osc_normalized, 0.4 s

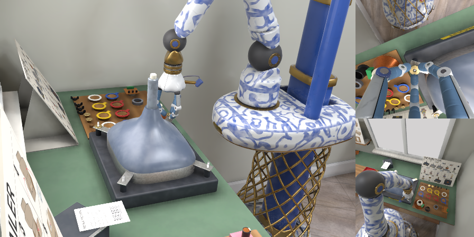R 365 -58 90, -1 0 -100, 79 62 0, 19, tips 0 -18 147, 15 8 147, -15 8 146. Base. Camera 868 1086 711, -38 -81 -46, -92 39 8

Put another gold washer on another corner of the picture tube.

[-0.002, 0.005, -0.014, 0.000, 0.000, 0.000, 0.94, 0.000, -0.006, 0.000, 0.009, 0.006, 0.001, -0.012, 0.005, 0.007, 0.000, 0.000, 0.000]
